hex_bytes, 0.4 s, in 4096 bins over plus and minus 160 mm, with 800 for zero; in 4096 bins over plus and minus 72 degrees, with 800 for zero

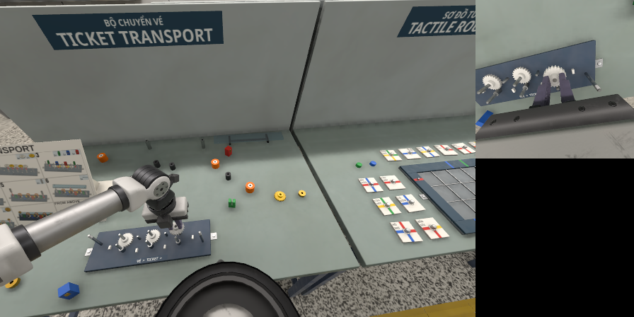R -197 569 255, 0 100 0, 99 0 12, 18. Base. Camera 1470, 0 72 69, 100 0 0

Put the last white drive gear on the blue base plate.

80280186F800800800FFF800800800
